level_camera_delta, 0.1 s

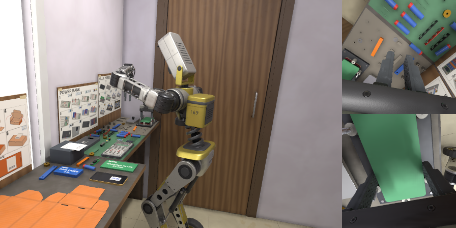R -169 473 1776, 0 100 1, 98 0 -18, 74. L -278 267 1502, 0 100 0, -95 0 -30, 18. Base. Camera 515, 2 23 97, 100 -7 0

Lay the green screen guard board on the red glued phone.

R500504500500500500494 B500500500
